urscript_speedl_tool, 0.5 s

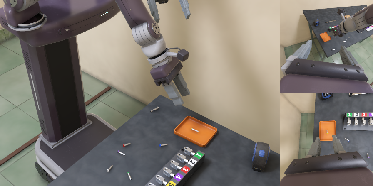R 120 705 858, 47 84 -26, -47 -1 -88, 40. L 100 553 1085, 24 52 -82, -96 0 -28, 94. Camera 1627, 0 63 78, 100 1 0

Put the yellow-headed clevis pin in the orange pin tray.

halt
